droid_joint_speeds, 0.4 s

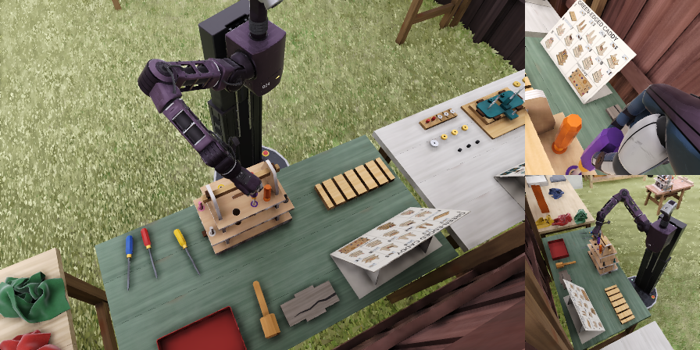R joints 4 124 -24 109 -30 30 153, 414 -371 351, -2 20 -98, 98 21 2, 12, tips 13 22 104, 13 54 105, 6 38 53, -8 36 47, -19 35 43. Torso joints 766. Base. Camera 783 -704 1300, -35 35 -87, 69 72 1

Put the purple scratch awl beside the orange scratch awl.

[-0.18, -0.14, -0.04, 0.04, -0.07, -0.23, -0.08, 1.00, 0.000, 0.000, 0.000, 0.000, 0.000, 0.000, 0.000, 0.000, 0.000, 0.000, 0.000, 0.000, 0.000, 0.000, 0.000, 0.000, 0.000, 0.000, 0.000]
